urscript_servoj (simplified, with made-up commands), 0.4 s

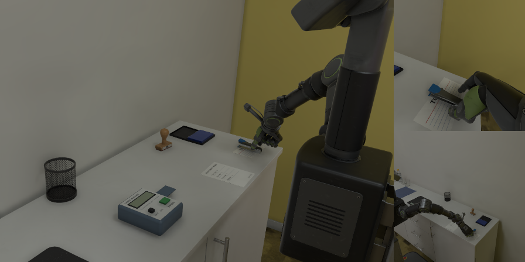R joints 169 52 -39 92 -98 -29 125, 396 -600 830, 40 1 -92, -13 -99 -7, 25, tips 16 21 113, 17 76 113, 6 50 71, -12 46 64, -26 44 58. Torso joints 684. Camera -23 726 1425, 42 -83 -38, -88 -48 7
servoj([2.9491, 0.9136, -0.6761, 1.6138, -1.7021, -0.5076, 2.1842])
rq_move(178)
set_thumb([0.016, 0.021, 0.113])
set_index([0.017, 0.076, 0.113])
set_middle([0.006, 0.050, 0.071])
set_ring([-0.012, 0.046, 0.064])
set_little([-0.026, 0.044, 0.058])
set_torso([0.684])

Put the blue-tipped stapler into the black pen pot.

servoj([2.8750, 0.8877, -0.6750, 1.6089, -1.6850, -0.4472, 2.2201])
rq_move(196)
set_thumb([0.016, 0.027, 0.113])
set_index([0.018, 0.073, 0.113])
set_middle([0.006, 0.050, 0.070])
set_little([-0.026, 0.043, 0.058])
